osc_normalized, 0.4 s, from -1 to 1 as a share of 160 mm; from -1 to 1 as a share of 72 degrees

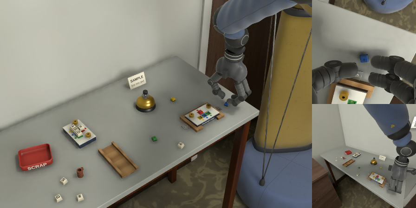R 225 -471 34, -1 0 -100, 68 73 -1, 17, tips 0 -21 159, 15 19 160, -15 18 160. Camera 1293 -825 919, -77 7 -64, 9 100 0

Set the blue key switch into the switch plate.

[0.010, -0.002, -0.088, 0.000, -0.005, 0.001, 0.77, 0.000, 0.000, 0.000, 0.000, 0.000, 0.000, 0.000, 0.000, 0.000]
